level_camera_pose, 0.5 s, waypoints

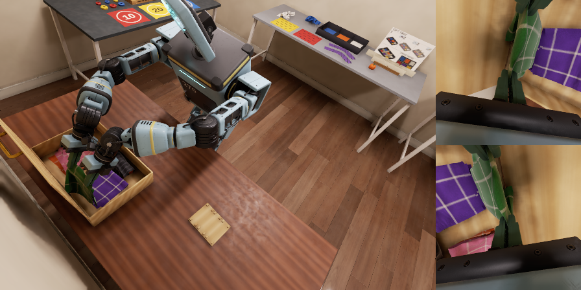R -406 827 501, -31 82 -48, -52 -57 -63, 3. L -324 827 433, -44 81 -38, 52 58 63, 4. Base. Camera 1005, 15 76 63, 98 -19 0
R398707375469582452448443437003 L419707358456581462552558563004 B500500500

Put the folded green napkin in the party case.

R398710374467579448449439439004 L418710357454579459551561561006
